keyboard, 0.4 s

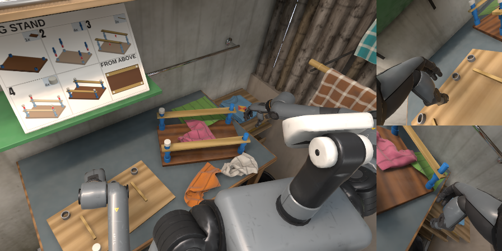R 379 854 891, 0 100 0, -63 0 78, 46, tips 17 16 123, 26 78 124, 6 78 124, -15 78 121. L -261 831 476, -5 99 13, 39 13 -91, 50, tips 16 -13 123, 27 -80 125, 6 -80 125, -16 -80 121. Base. Camera 1730, 5 71 70, 100 -7 0

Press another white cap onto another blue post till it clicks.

R> x1 L> a29 f20 s56 e3
